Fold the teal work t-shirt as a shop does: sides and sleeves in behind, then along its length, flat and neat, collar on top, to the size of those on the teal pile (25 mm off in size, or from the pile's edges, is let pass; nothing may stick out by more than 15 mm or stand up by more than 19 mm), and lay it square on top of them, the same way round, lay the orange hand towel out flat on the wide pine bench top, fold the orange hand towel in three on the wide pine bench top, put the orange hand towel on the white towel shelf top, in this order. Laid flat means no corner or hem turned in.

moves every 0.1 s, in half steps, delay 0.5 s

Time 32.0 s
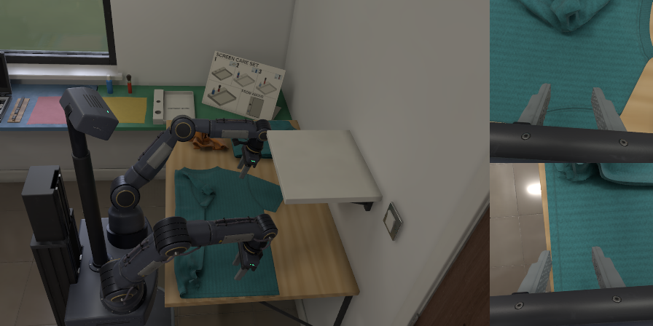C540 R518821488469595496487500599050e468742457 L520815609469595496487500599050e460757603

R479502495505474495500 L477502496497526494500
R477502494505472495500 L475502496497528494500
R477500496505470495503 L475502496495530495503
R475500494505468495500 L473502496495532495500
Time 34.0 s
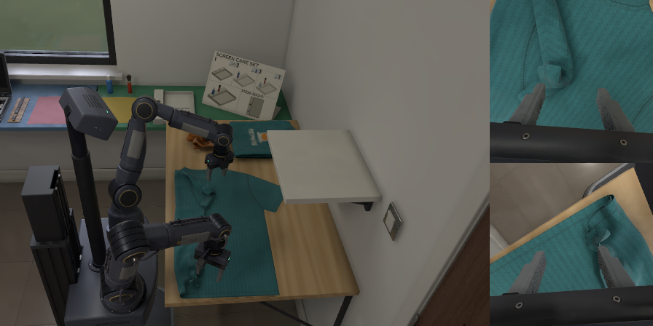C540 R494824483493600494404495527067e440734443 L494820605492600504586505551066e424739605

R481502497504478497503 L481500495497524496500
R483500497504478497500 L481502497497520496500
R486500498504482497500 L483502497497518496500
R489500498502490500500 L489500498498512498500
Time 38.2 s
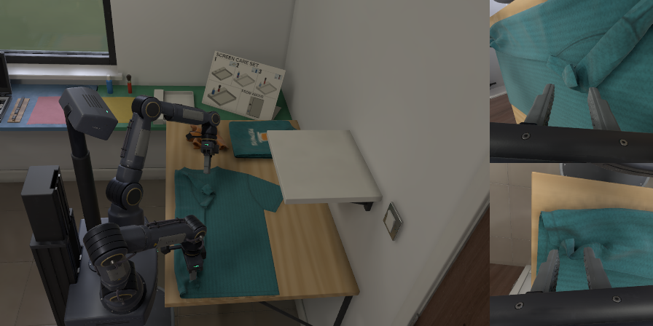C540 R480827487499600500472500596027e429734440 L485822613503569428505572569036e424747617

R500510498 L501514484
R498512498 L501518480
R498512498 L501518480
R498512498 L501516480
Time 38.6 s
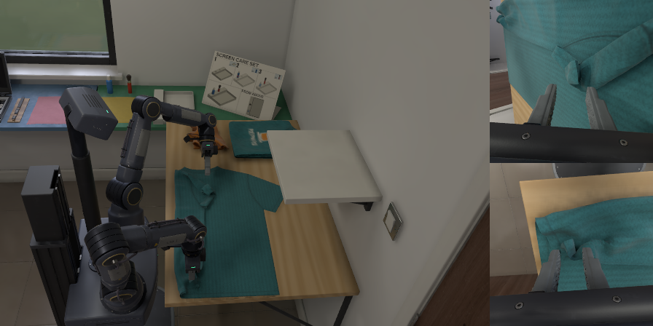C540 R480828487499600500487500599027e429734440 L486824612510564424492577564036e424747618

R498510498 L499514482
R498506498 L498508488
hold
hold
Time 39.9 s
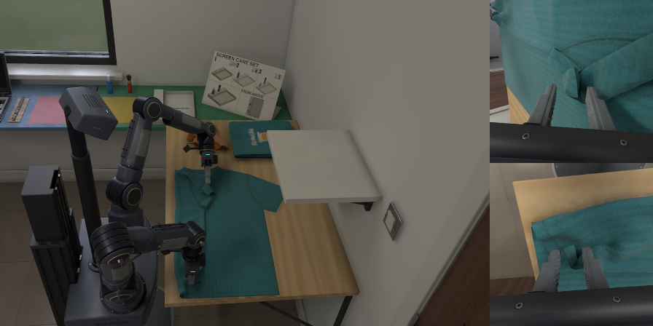C540 R480834487499600500487500599027e433734441 L487831604510564424491577563036e425748618

R498506498 L499502494
hold
L498498498
R498500498500500500492 L498500498500500500488
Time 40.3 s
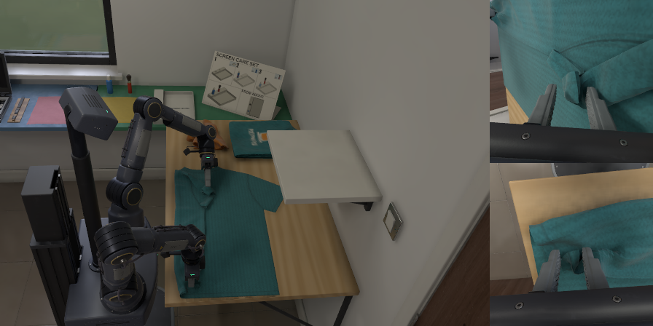C540 R480838487499600500487500599027e435734441 L488833602510564424491577563036e426748618

hold
hold
hold
hold
hold
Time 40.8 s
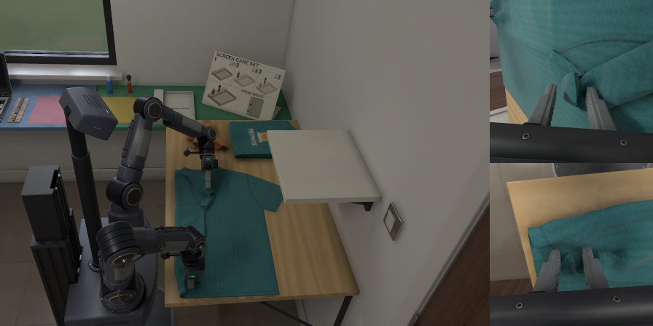C540 R480839487499600500487500599027e436734442 L488833601510564424491577563036e426748618

hold
hold
hold
hold
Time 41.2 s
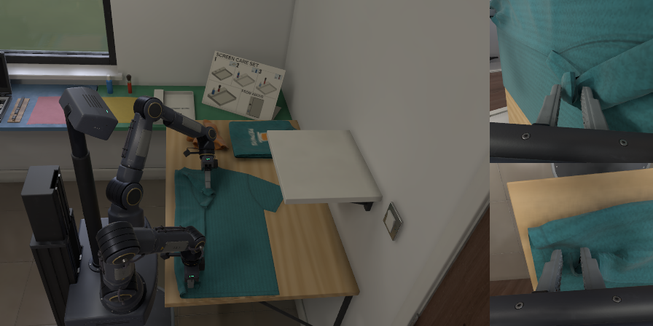C540 R480839487499600500487500599019e436734442 L488834601510564424491577563024e426748618

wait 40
R500498500500500498493 L500498500500500500490
hold
L498498498
R498500498500500500504
hold
L498498498500500500497
hold
hold
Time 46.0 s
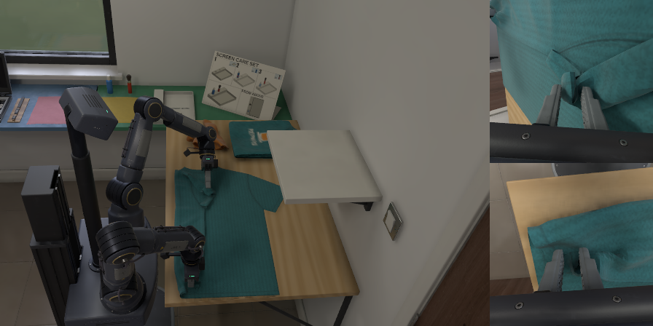C540 R480839487500600500487500599018e436734442 L488833601510564424491577563024e426748618

R498498498500500500494 L500498500500500500494
R498498498500500500494 L500498500500500500494
R500500498500500500494
hold
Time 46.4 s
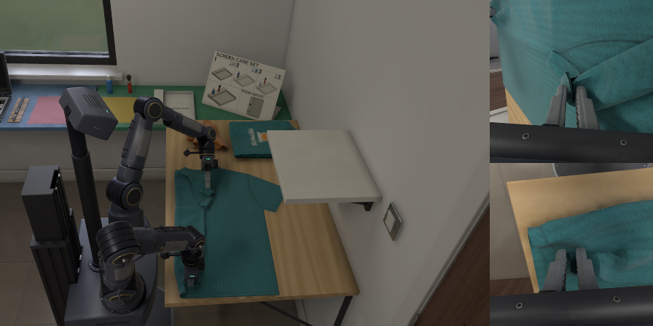C540 R480839487500600500487500599013e436734442 L487833601510564424491577563011e426748618

R498498500502500500495
R498498500 L498500498500500500490
R498500498500500500500
hold
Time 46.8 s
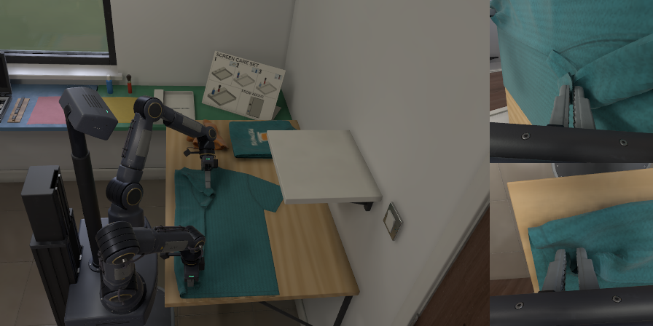C540 R480839487500600500487500599013e436734442 L488833601510564424491577563004e426748618

hold
hold
hold
hold
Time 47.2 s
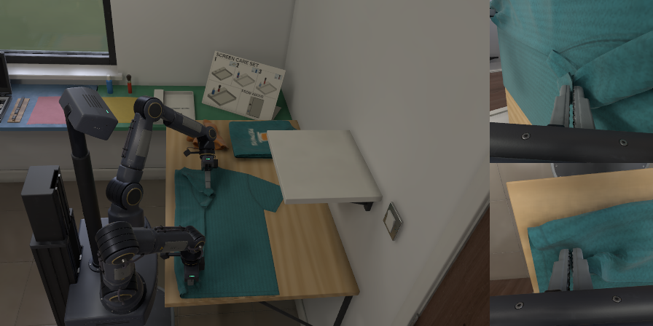C540 R480839487500600500487500599003e435734442 L488833601510564424491577563004e426748618

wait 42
R500496498500494500500 L500494500504496501500
R500496498500488500500 L500492500509490505500
R500494498500486500500 L500490500511488508500
R502494498500486500500 L502492500512488510500
R501494496500484500500 L502492502512488510500
R501496496500482500500 L502490502512486510500
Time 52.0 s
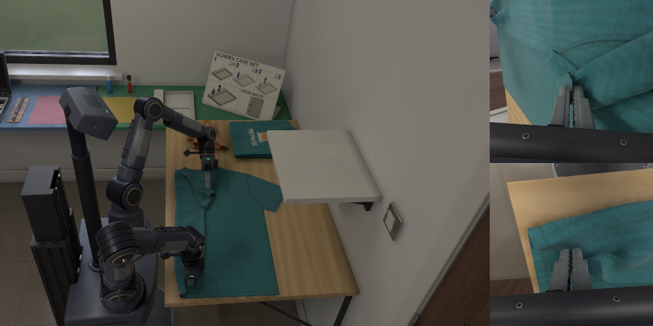C540 R480839487499600500485500599003e435734441 L488833601510565424490576564004e426748618

R502494498500482500500 L502490502514486510500
R502494498500482500500 L502492502514486510500
R503494495500482500500 L504490501514484510500
R503494495500480500500 L505490503516484512500
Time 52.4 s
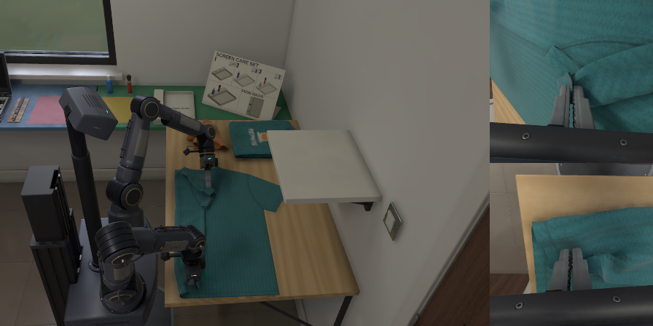C540 R480838486499600500474500597003e435734441 L488832602512572431478569569004e423744614

R503494495502480500500 L505492503516484514500
R506496497502480498500 L505494503516482514500
R506496497500478498500 L507492505516482512500
R505494495500476500500 L507492505516482514500
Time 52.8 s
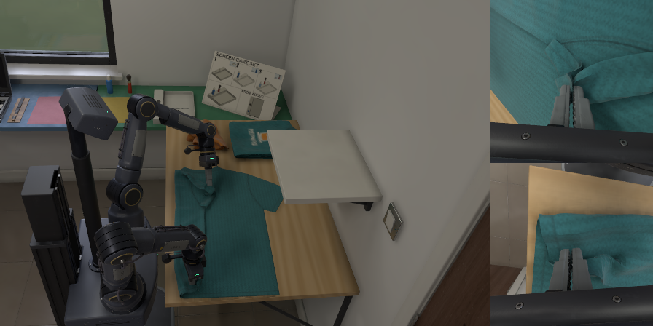C540 R481836486499600500461500592003e434734441 L489830602514579440465560572004e421741610

R505496495500476500500 L507494505518480513500
R507496495500476500500 L507494505518480513500
R507496495500476500500 L505496505518480513500
R507498495500476500500 L507496505519480515500
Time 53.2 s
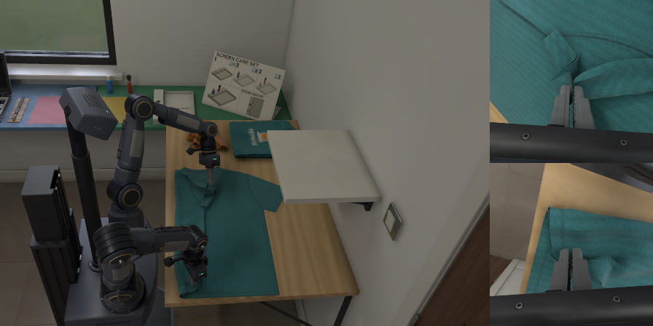C540 R482836485500600500447500585003e434734441 L491828603513587453451547573004e420739607

R507498495500476500500 L507496505519480515500
R507498495500476500500 L507498505517480516500
R507498495501472506500 L507500505515476516500
R507498495504470512500 L509502505513474518500
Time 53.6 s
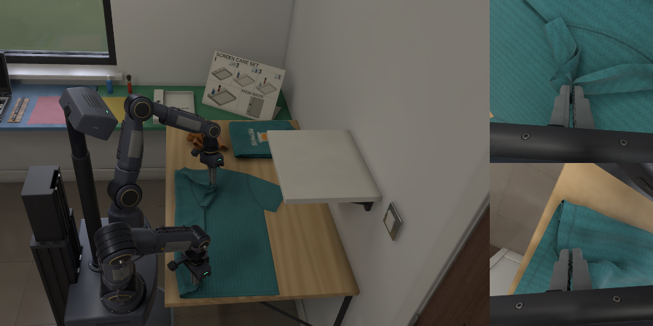C540 R484835484500600500432500573003e435734441 L493828605509594467435531570004e420738604

R507500495505470515500 L511502506513472518500
R507500495505470517500 L511502504513470518500
R509500494503470518500 L511502504513470518500
R511500492503468518500 L515502506511470518500
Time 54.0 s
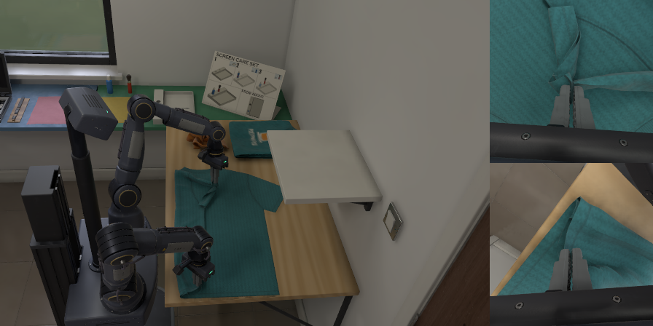C540 R486835483498600500419498558003e436734441 L494827606502598480422514561004e423738603

R511500492505468517500 L515504506511470518500
R511500492505470515500 L513504506511472518500
R511500494503470516500 L515504506511472518500
R511500494503472516500 L515504504511472516500
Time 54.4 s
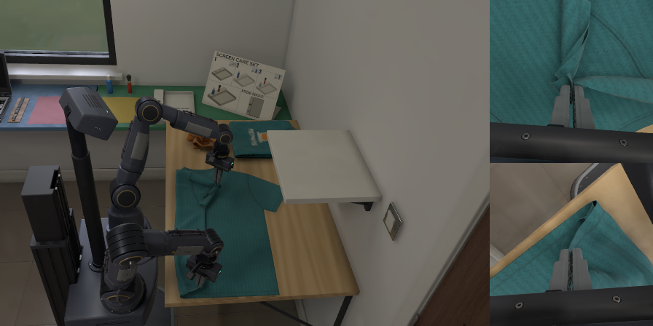C540 R488835482485599501409485538003e444735442 L497828607491599489410497542004e431740603

R511500494503472516500 L513506504511472516500
R509500494503474516500 L511504504511476516500
R507502495503482518500 L511506504509482517500
R505502495501490520500 L511506502505488517500
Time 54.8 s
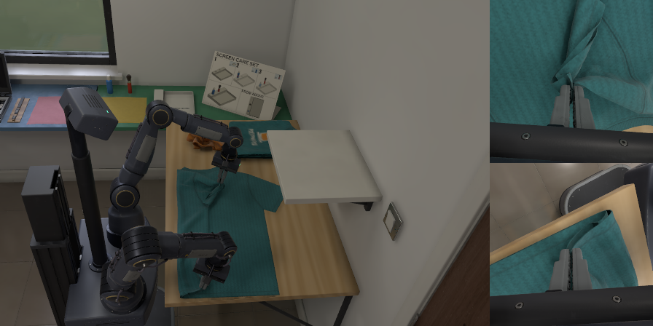C540 R491835481472596499405472515003e452738443 L501829609479598493404481521004e441743602

R505502495500494522500 L509508503503490518500
R506504497500496524500 L509508503501492516500
R504506497500496522500 L507510503501494516500
R504506497499496520500 L507510503501492516500
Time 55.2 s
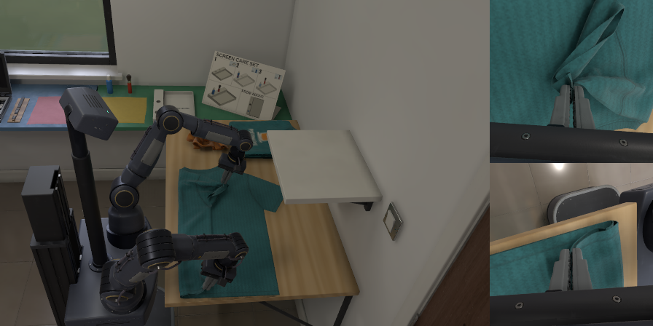C540 R494835480460592495408460497003e461741444 L504831610468595496405468502004e450748600

R504506497499496520500 L506510501502492514500
R504506497501496518500 L506510501502494514500
R504506497501496518500 L506510501500496514500
R502504500501498516500 L504510501500496512500
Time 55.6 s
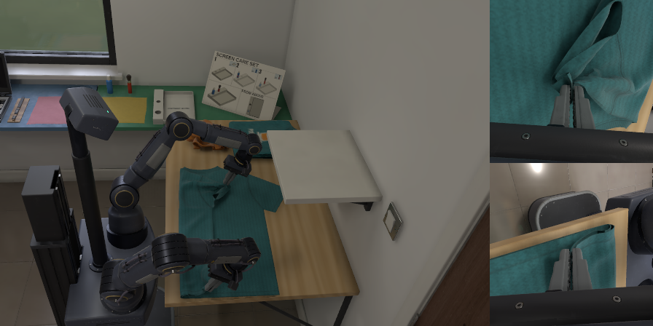C540 R495836479445583493417445493003e471747446 L506833610456590494410456495004e459754599

R500502500499498508500 L502504502
hold
R498498498500500500500
hold
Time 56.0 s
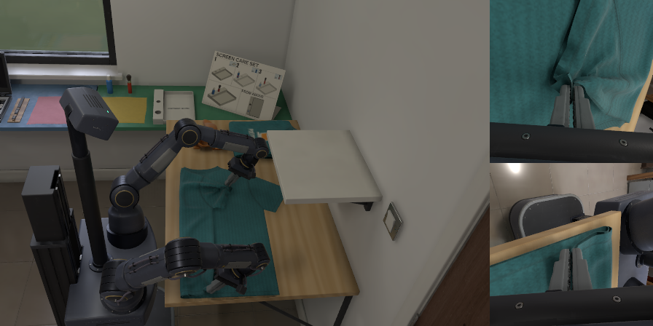C540 R497838478434574492426433491003e479753448 L508835611447584493416446491004e467761599

L498498498
R496494501499500496500 L492488499502498498500
R494488499501500492500 L486478498501498496500
R491484497502500488500 L479472497501500492500
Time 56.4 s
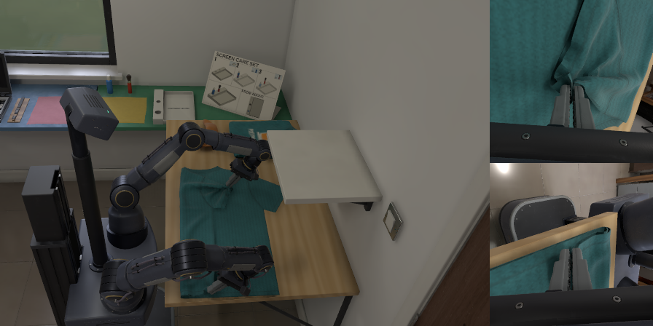C540 R497838478431572491429430490003e481754448 L509836611445583492418444490004e468763599

R489484498502500488500 L477468498501500492500
R488482498502500488500 L475464496501500492500e461466506
R488482498502500486500 L473464496501500492500
R486480498502500486500 L467460497503500491500
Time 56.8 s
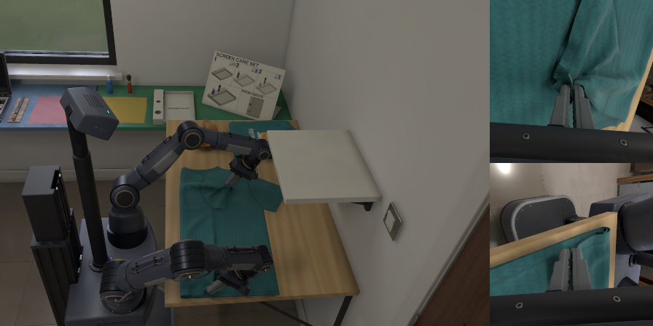C540 R496837478433574491427432490003e479753448 L507834611446584492417445489004e466760599

R484480499502500486500 L465458496502500489500
R479478497503500483500 L463456496500500490500
R477478498503500481500 L461454494500500490500
R475478496503500481500 L459452495502500488500
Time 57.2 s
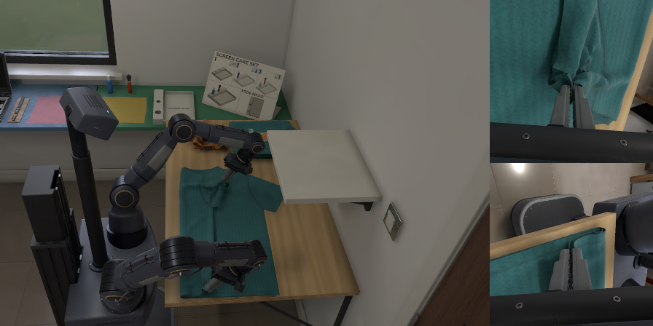C540 R494833478441580492421440490003e471747446 L502827610452587493414451489004e457752600

R473478494503500481500 L455448495503500483500
R469478495503500479500 L448446494503500483500
R467478495503500479500 L446446494501500484500
R465480496503500479500 L446450493501500484500
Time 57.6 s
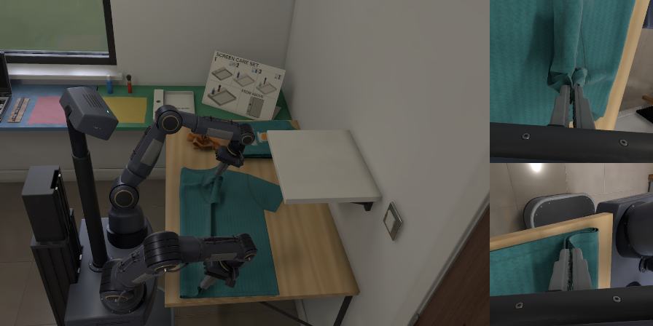C540 R490829478451587494414451489003e460741444 L494817609459591494410458488004e444743599

R465482496503500481500 L444456493502498486500
R465486496501500482500 L444462495502498486500
R467488495501500484500 L446468494502500486500
R467488495503500483500 L446472494502500486500
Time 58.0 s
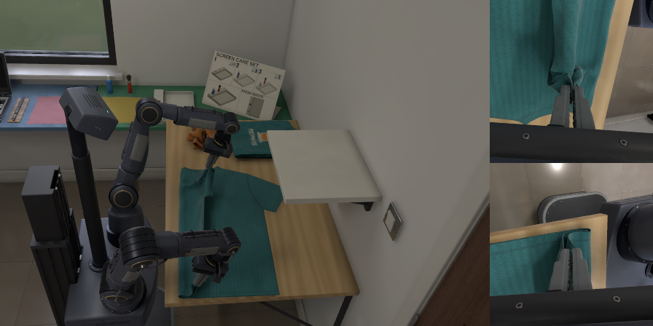C540 R484824477465594496407465488003e444736441 L484806608471596496405471488004e425736598

R469490495504500485500 L448474494502500488500
R471490495502500486500 L450478494502500489500
R471492497502500486500 L450482494502500489500
R473494496502500488500 L453484495502500489500
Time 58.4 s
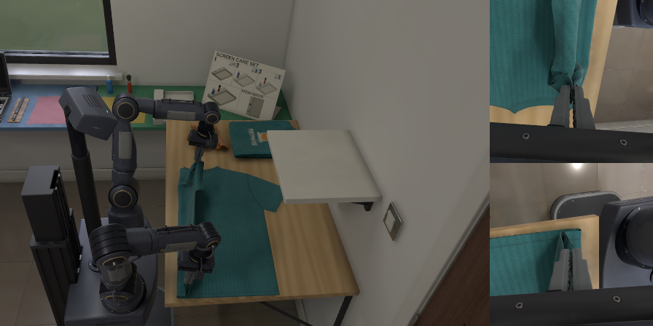C540 R476821476479598497403479487003e427734439 L472798607483598497402482487004e405734596

R475494496502500489500 L457486495500500490500
R477496498502500489500 L461488496500500490500
R479498497500500490500e450512504 L465492498501500492500
R489498498 L479496497
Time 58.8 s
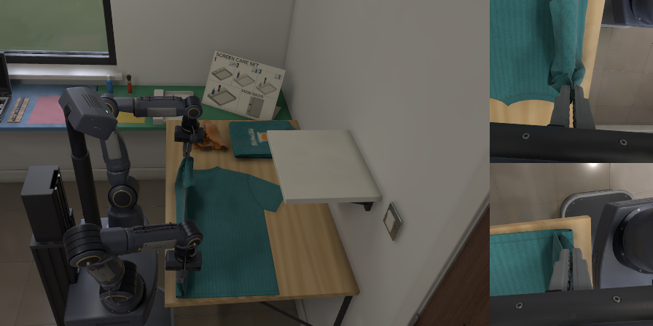C540 R470819475491600499401490487003e412735438 L461793606492600499401492487004e389735594

R498498498
L502498500500500500500
L500498500
hold
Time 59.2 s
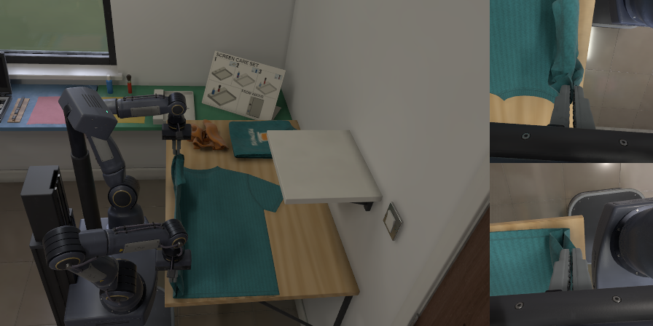C540 R465819474499600500401499487003e400738438 L452791605500600500401499487004e376739592

hold
hold
hold
hold
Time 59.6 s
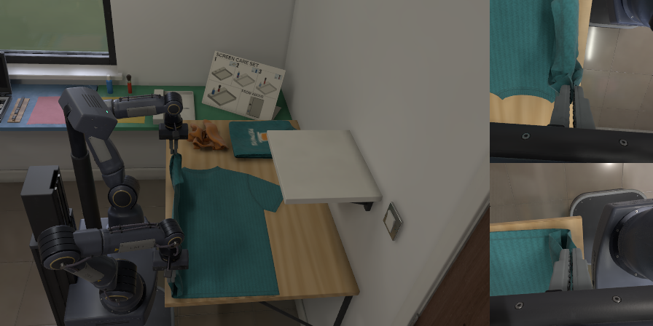C540 R464818474499600500401499487003e399738438 L451790605500600499401500487004e375739592

hold
hold
hold
hold
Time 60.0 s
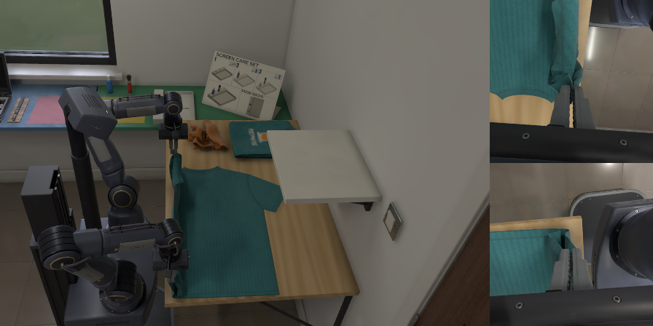C540 R464818474499600500401499487003e399738438 L451790605500600499401500487004e375739592

R496502499 L494508503500494500500
R494506499 L489516506500488500500
R494506499 L487520506500486500500
R496506499 L491520508502486500500
R498506498 L493520509502484500500
R498506500 L495520507500482500500
R498506500500500502500 L497520505498484502500
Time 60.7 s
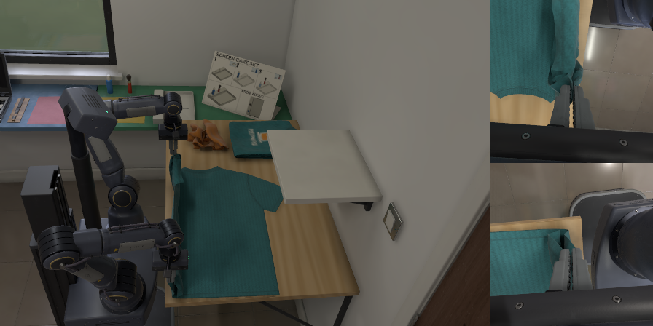C540 R464819474499600500401499487003e399738438 L450792606500600499402499482004e374739591

R502506500499500506500 L501518504497484505500
R506506499500500510500 L511516504495484509500
R510506500498500512500 L521516505494484511500
R516506501498500514500 L531514505494484513500
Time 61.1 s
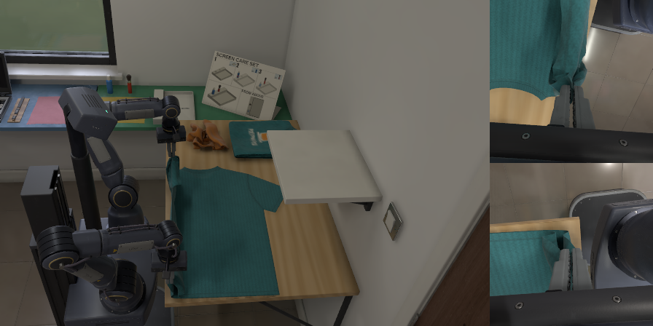C540 R463820474499600500401499487003e398738438 L449797607500600500405499470004e373739590

R521504503499500516500 L539514506494484513500
R525504502497500517500 L548514506494484513500
R527506504497500517500 L550514508494484513500
R529506503499500516500 L550516508492484513500
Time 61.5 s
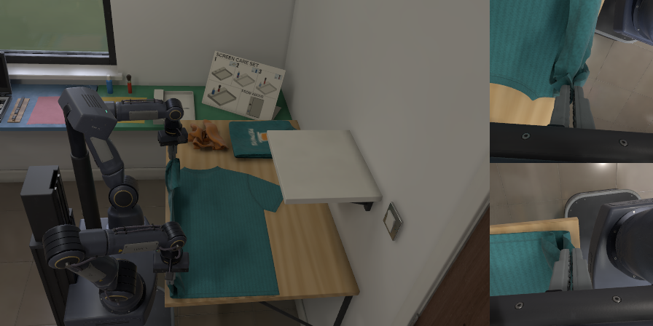C540 R464822474492600499401492487003e405736439 L451801608494600496409492459004e379737591

R527508502499500516500 L550520506492482513500
R523510502497500519500 L545526505490482514500
R523512502497500521500 L545532505488482514500
R525514502497500521500 L546536507486480514500
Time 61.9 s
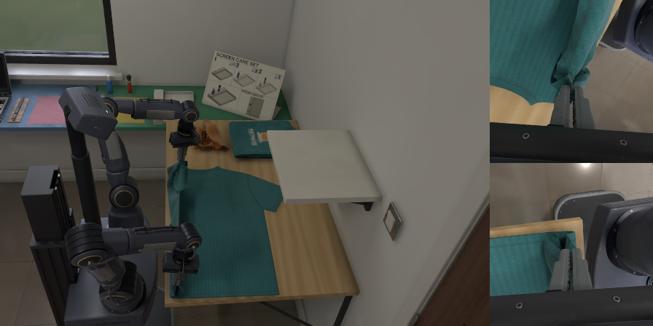C540 R470823475480598497403479487003e421734439 L461804610484598490416481449004e396734594

R523518502497500521500 L546540507486480514500
R521518503497500521500 L541542505486482514500
R519518503497500521500 L537542504486482514500
R514518502497500519500 L533540503488484512500
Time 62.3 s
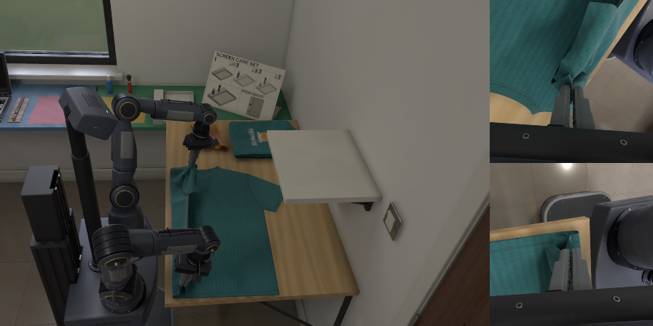C540 R475825476466594496407465488003e437735440 L471810611475595479426468441004e414735598

R510516500497500517500 L527536504487486510500
R508516501498500514500 L523532502487488510500
R508516501498500514500 L520530501487490510500
R506516501498500514500 L518530501487492508500
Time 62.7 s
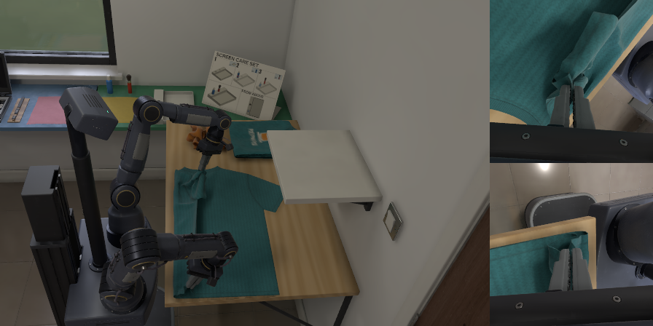C540 R481829476451587494414450489003e454739442 L481819613468588465440453435004e433740603

R506514501498500512500 L514528502489492508500
R504512499498500512500 L512526500489492508500
R504512499498500512500 L510524500489492508500
R502512500500500510500 L508522501491494506500
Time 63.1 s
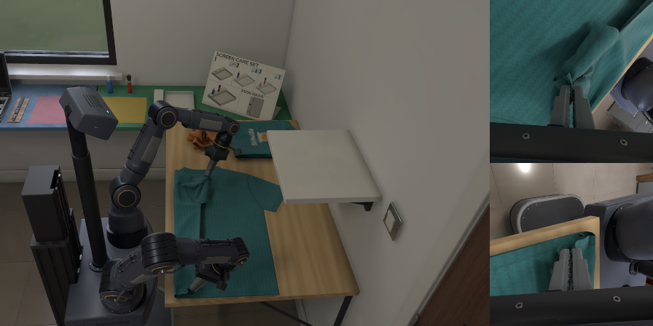C540 R483833477440580492421440490003e465743443 L487827613465581454450442435004e444748607

R500512498499500508500 L506520499493494505500
L502510498
L500502500498498500500
R498498500500500500500
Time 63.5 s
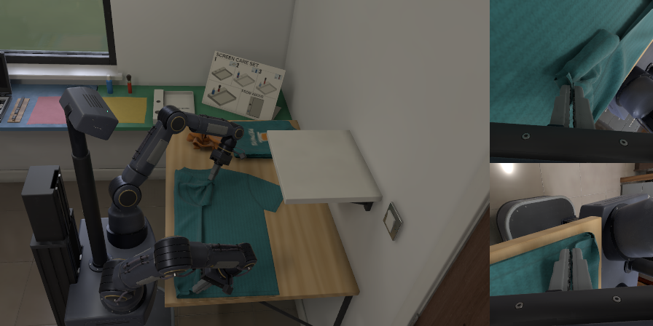C540 R485836477433573491427432491003e472748445 L490833614463575445458434438004e451755611

L498498498
hold
R500500498
hold
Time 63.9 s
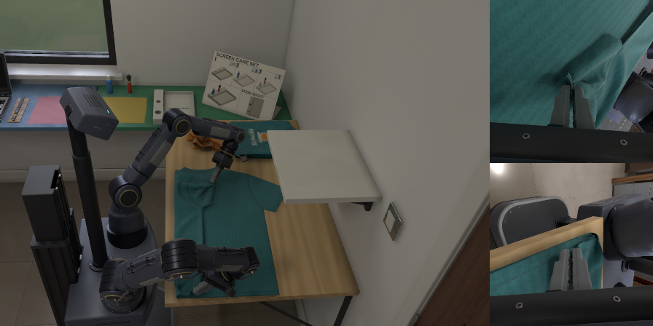C540 R485838477430571491430429491003e475750445 L491836614463572441461430439004e453758612

L498500500
R498504498 L498510500
R498508498500500500515 L500516498500500500514
R498504500 L500508498
R502498500 L500498502
R512494500 L506494511
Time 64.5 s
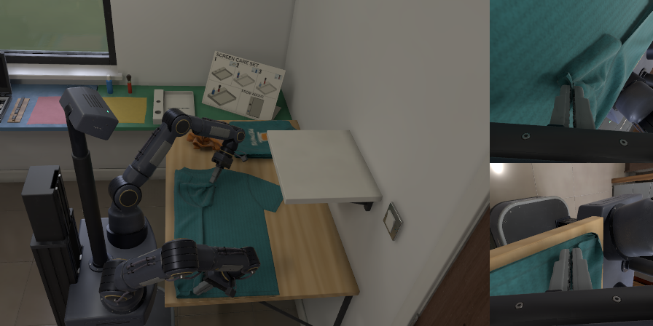C540 R485838477430571491430429491003e475750445 L491836614463572441461430440004e453758612

R523494502 L511494518
R527492504 L514492524
R529490503 L514488526
R529486503 L514484526
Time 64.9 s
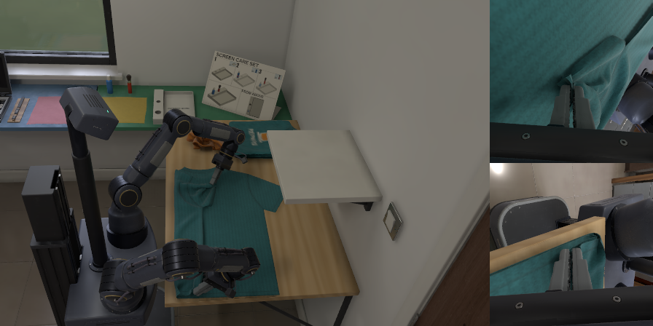C540 R485839477430570491430429491009e475750445 L492838614463572441461430440004e454759613

R529484503 L516484522502502500500
R525484502501500494503 L514486512505508495500
R523488502502500488505 L514486502509514491505
R523488502502500486500 L516484497510518486500
